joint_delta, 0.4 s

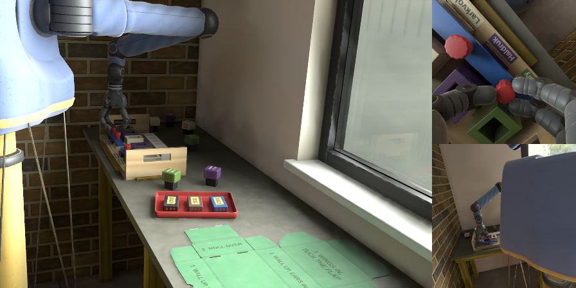R joints 90 30 -111 120 -71 -11 93, 585 -86 932, -1 1 -100, 9 100 1, 16, tips 0 -20 158, 15 19 160, -15 17 159. Torso joints 844. Base. Camera -1278 -1197 1518, 91 31 -28, 33 -94 6

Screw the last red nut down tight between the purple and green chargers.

R478505527503474486947485t500509496i500491496m500495498 T499 B500500500
